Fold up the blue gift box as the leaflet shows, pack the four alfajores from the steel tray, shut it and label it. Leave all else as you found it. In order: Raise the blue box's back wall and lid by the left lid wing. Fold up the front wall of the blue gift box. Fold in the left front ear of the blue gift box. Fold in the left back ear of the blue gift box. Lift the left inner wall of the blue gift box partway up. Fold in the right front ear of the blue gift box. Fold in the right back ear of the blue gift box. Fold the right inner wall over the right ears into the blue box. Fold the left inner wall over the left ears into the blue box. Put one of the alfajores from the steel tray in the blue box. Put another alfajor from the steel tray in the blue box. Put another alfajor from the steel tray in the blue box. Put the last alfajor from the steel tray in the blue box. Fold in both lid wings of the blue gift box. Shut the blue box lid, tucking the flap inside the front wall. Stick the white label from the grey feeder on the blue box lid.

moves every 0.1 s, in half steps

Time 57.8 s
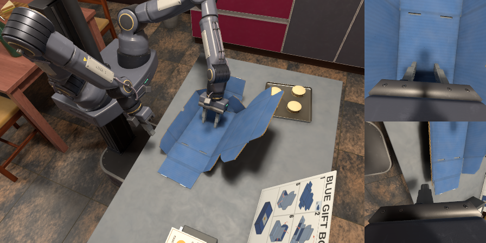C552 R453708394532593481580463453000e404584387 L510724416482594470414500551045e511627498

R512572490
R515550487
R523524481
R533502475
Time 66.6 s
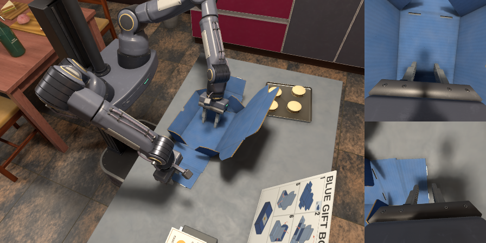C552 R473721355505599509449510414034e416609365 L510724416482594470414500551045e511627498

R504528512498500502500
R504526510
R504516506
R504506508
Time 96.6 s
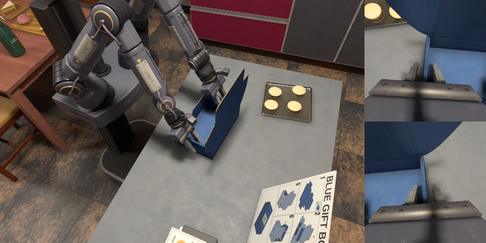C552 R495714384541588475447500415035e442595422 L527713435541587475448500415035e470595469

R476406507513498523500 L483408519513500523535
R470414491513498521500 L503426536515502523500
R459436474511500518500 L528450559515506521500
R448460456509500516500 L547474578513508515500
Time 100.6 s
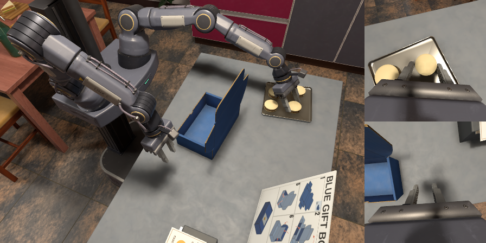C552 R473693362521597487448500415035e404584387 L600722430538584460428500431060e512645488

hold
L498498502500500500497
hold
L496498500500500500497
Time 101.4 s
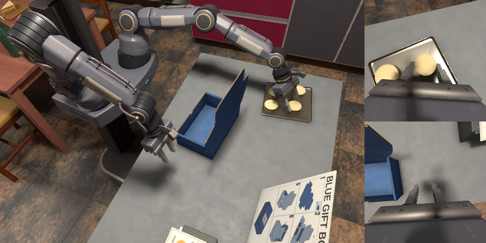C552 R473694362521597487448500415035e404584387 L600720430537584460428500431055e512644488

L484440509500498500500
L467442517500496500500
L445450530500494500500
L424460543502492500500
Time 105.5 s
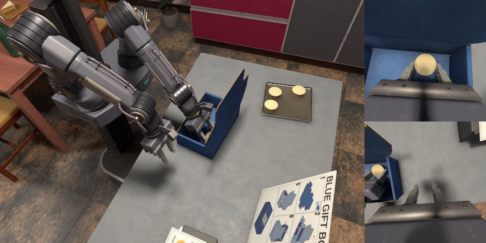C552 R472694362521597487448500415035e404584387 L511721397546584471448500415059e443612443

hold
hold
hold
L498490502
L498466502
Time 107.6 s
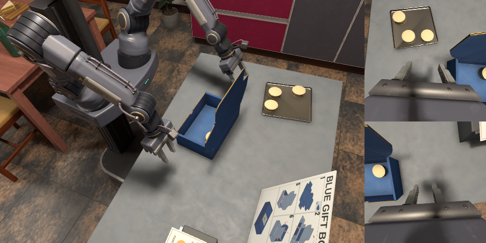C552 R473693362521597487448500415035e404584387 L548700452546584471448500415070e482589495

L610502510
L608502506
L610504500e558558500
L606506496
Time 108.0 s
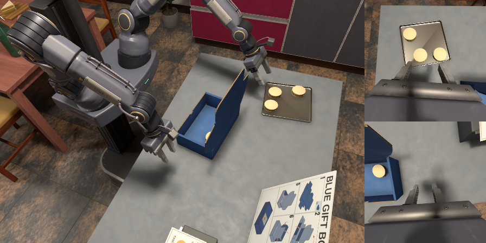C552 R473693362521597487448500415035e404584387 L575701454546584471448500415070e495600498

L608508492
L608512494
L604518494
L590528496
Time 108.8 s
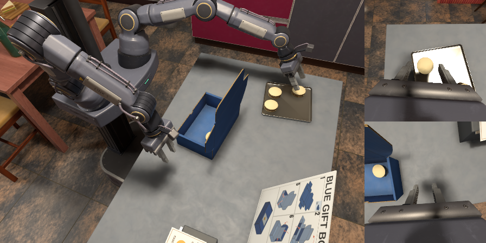C552 R473693362521597487448500415035e404584387 L610711452546584471448499415070e513636494

hold
hold
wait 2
L496498500
L496498498
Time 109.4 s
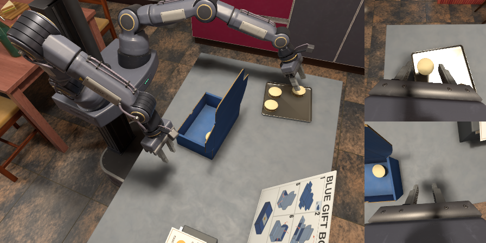C552 R473693362521597487448500415035e404584387 L611711452546584471448500415070e513637494

hold
L496498500
hold
hold
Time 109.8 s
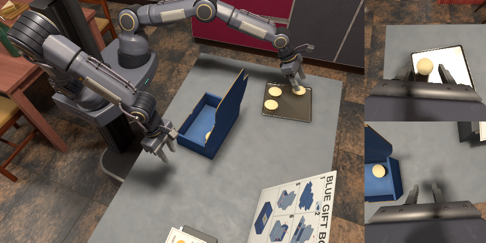C552 R473693362521597487448500415035e404584387 L611711452546584471448500415070e513637494

L496518502500500500497
L496536502500500500496
L496546502
L498540500
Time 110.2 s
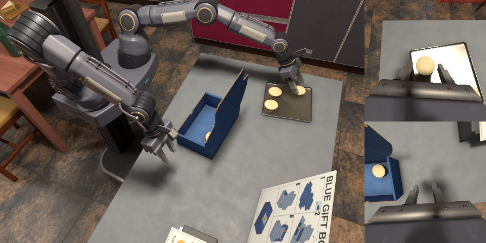C552 R473693362521597487448500415035e404584387 L610718452546584471448500415066e514641494

L496528500500500500497
L496514500
L498502502500500498497
hold
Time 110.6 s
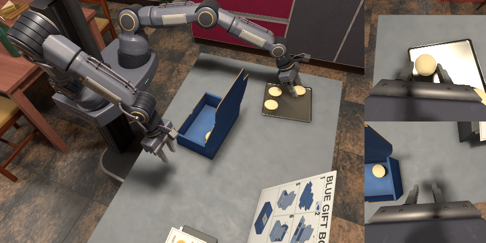C552 R473693362521597487448500415035e404584387 L610722452546584471448500415060e514644494

L498498502500500500497
hold
L496498502500500500497
hold
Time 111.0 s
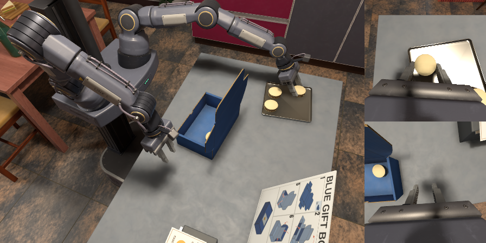C552 R473693362521597487448500415035e404584387 L610722452547584471448500415055e514643494

L498498500500500500497
L498498500
hold
L496498502500500500496
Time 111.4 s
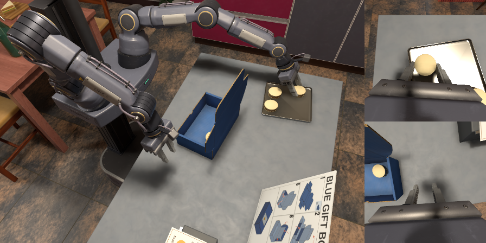C552 R473693362521597487448500415035e404584387 L610722452547584471448500415054e514643494

L498498502500500500508
hold
hold
L494478500
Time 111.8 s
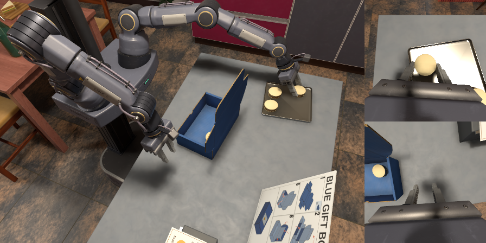C552 R473693362521597487448500415035e404584387 L610722452546584471448500415054e514644494

L492458502
L484442501
L470446503
L444448506
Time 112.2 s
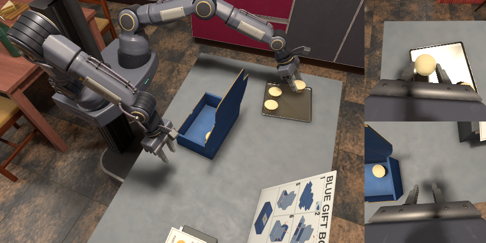C552 R473693362521597487448500415035e404584387 L607712452547584471448500415054e512632495

L415456511
L397466516
L393478518
L387484515
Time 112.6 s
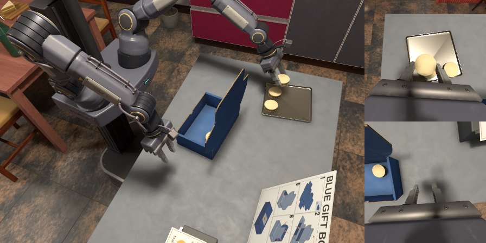C552 R473693362521597487448500415035e404584387 L587704455547583471448500415054e502609499

L385486513
L388488507
L386488501
L388486493
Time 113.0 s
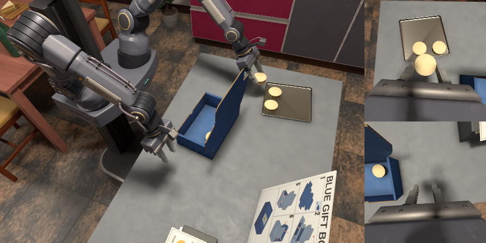C552 R473693362521597487448500415035e404584387 L566702457547583471448500415054e490594499

L389486485
L391486478
L395488468
L406492448
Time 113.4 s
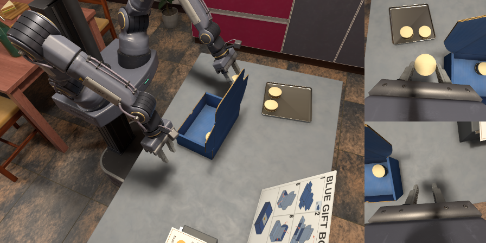C552 R473693362521597487448500415035e405584387 L539699451547584471448500415054e474585491

L423496427
L446500410
L460504396
L474510401
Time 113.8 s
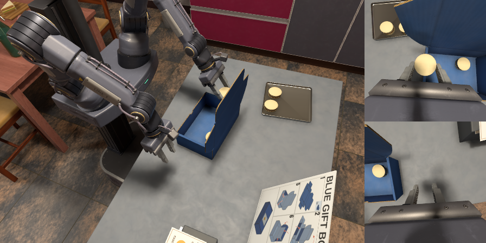C552 R473693362521597487448500415035e405584387 L527699435547584472448500415054e460586473

L478520411
L483546433
L488572455
L493576476
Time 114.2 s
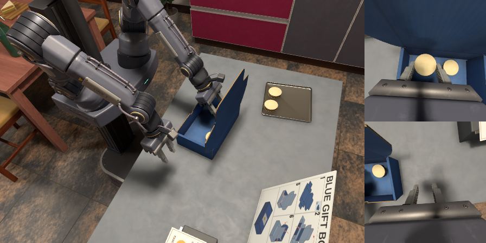C552 R472693362521597487448500415035e405584387 L523707417547584472448500415054e456597458

L496560494
L496546502
L498534502
L500518502
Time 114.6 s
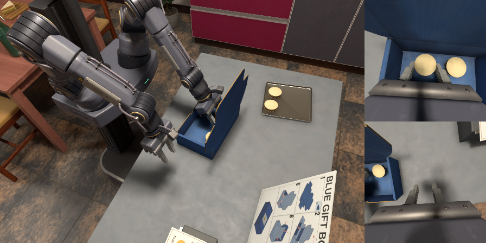C552 R472694362521597487448500415035e404584387 L522720415547584471448500415054e460604453

L500508502
hold
hold
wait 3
L500498504
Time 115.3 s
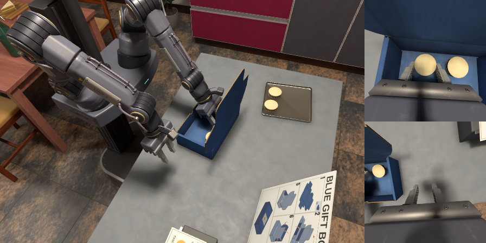C552 R472694362521597487448500415035e404584387 L522722415546584471448500415054e460605452

L500498506
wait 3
L500498502500500500516
hold
hold
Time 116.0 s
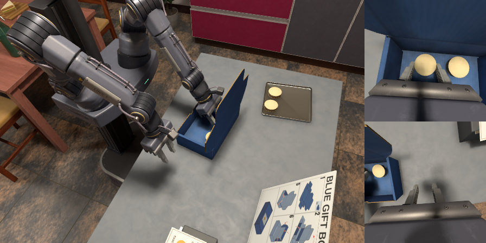C552 R472694362521597487448500415035e404584387 L522722415546584472448500415054e461605453

hold
hold
hold
L498486502
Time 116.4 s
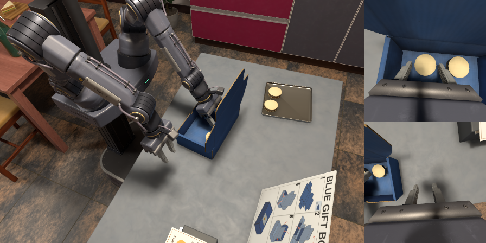C552 R472694362521597487448500415035e404584387 L522721415546584472448500415070e461605453

L498460502
L502432510
L507412528
L512418553
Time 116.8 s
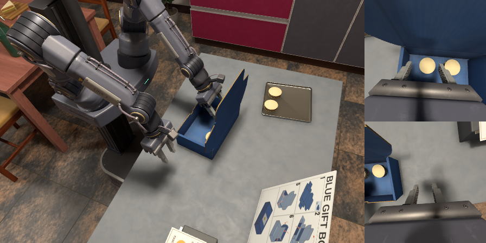C552 R472694362521597487448500415035e404584387 L523706419546584471448500415070e457595460

L519446581
L524472599
L528484609
L538492602502502500500
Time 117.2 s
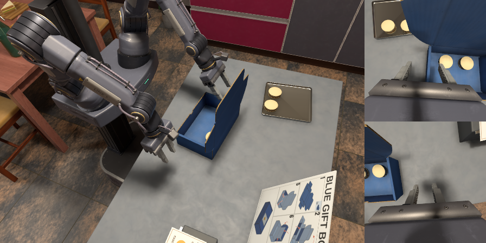C552 R473694362521597487448500415035e405584387 L529700440546584471447500415070e464586477

L561496587504506502500
L583500567508510504500
L598500542512516506500
L601500520514524511500
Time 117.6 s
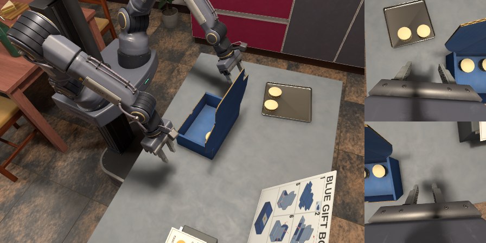C552 R473693362521597487448500415035e404584387 L548700452540588473439503421070e480587494

L604500512515528513500e577552533
L600504508515528513500
L584510499515530513500
L574518499515532513500
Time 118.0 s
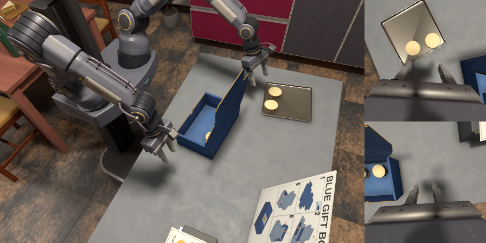C552 R473693362521597487448500415035e404584387 L568702453525594477422505437070e495600499

L570524497512532512500
L566528497510530510500
L558530496508526510500
L552532496508524508500
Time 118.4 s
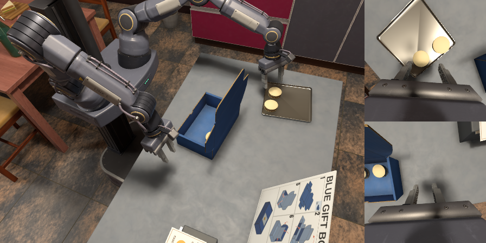C552 R473693362521597487448500415035e404584387 L582709453510597480410501456070e508620496

L534522499504514504500
hold
L500494502500500500500
hold
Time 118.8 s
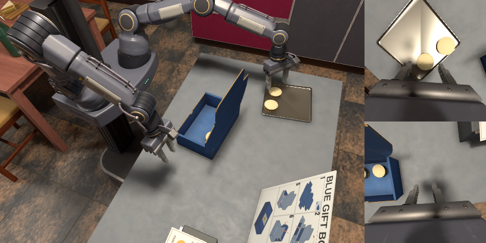C552 R472693362521597487448500415035e404584387 L585711453508598481408499460070e511630494

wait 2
L498498500
hold
L496498498
hold
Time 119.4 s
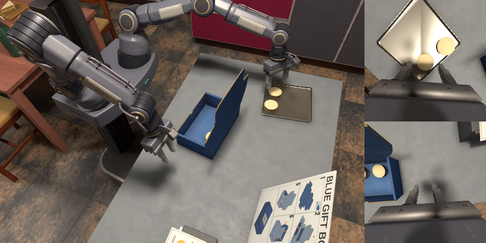C552 R473693362521597487448500415035e404584387 L585711453508598481408500460070e511631494

hold
hold
L496516502500500498497
L496536502500500498496
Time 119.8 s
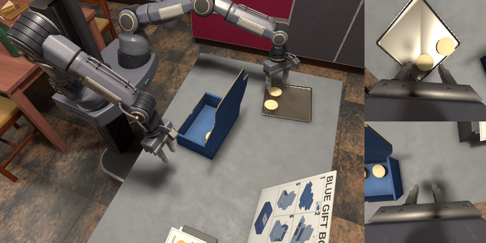C552 R473693362521597487448500415035e404584387 L585712452508598481408500460070e511631493

L496546502500500500500
L498540502
L498528502500500500497
L496514502
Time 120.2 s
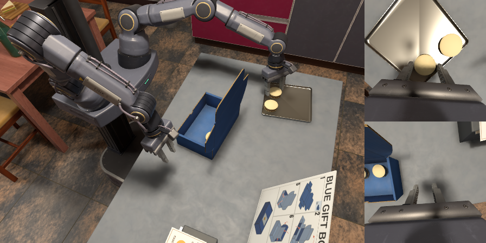C552 R473693362521597487448500415035e404584387 L585721452508598481408500460063e512636493

L498504500500500500497
L498500500
L498498500500500500497
hold
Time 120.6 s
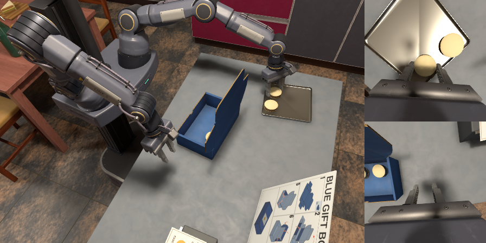C552 R473693362521597487448500415035e404584387 L585722452508598481408500460057e512636493

L498496502500500500497
hold
hold
hold
L496498500
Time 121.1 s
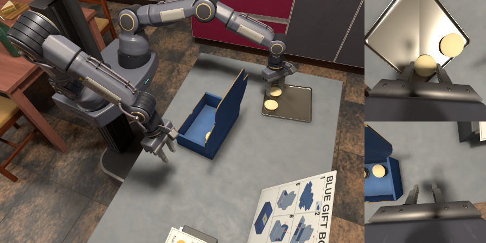C552 R473693362521597487448500415035e404584387 L585722453508598481408500460056e513636493

hold
hold
L498498502
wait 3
L496478502
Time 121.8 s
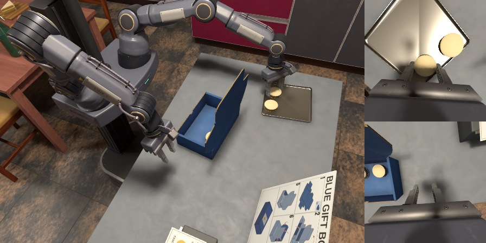C552 R473693362521597487448500415035e404584387 L584722453508598481408500460056e512636493

L492456502
L482442503500498498500
L468444507500494500500
L445446512500486500500
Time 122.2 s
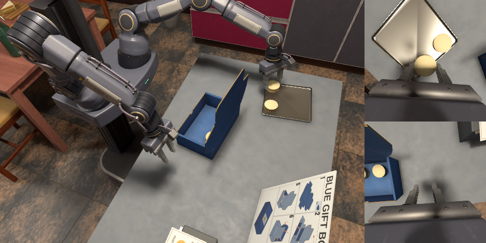C552 R473693362521597487448500415035e404584387 L580711453509598481410500457056e509625495

L425450517500478500500
L419458517500468500500
L421468515500464502500
L410474508500468502500
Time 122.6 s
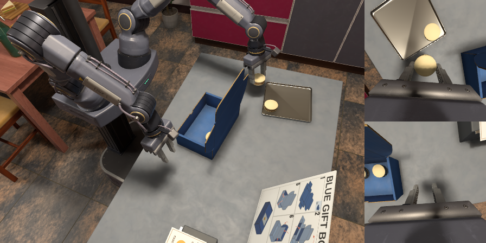C552 R473693362521597487448500415035e404584387 L563702456513598484423500437056e498604498

L400480504500474500500
L390484496500478500500
L389488485500482502500
L391490474500486502500
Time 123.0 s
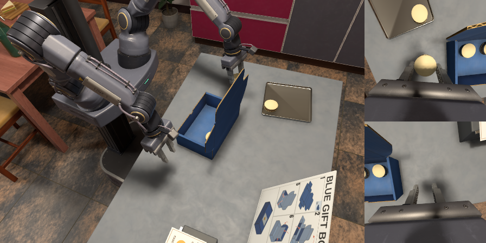C552 R472693362521597487448500415035e404584387 L539699454516598486433500425056e484590497

L397492462500490500500
L408496442500494500500
L421500425
L429504417
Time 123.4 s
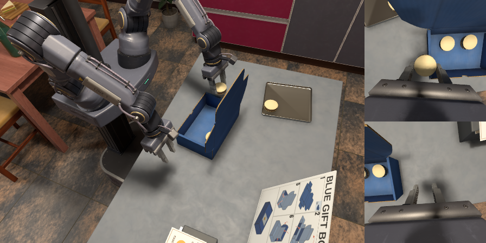C552 R472693362521597487448500415035e404584387 L522699442516598486436500423056e473585489

L433506413
L434508411
L435510413
L436516411
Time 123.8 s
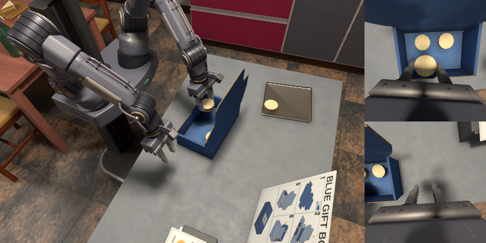C552 R473694362521597487448500415035e404584387 L506701420516598487436500423056e465588475

L439524415
L449542430
L460558448
L479560471
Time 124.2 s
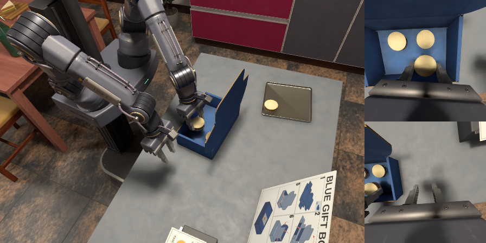C552 R472694362521597487448500415035e404584387 L497710407516598487436500423056e460595461

L488558488
L496546498
L498532502
L500518504500500500500
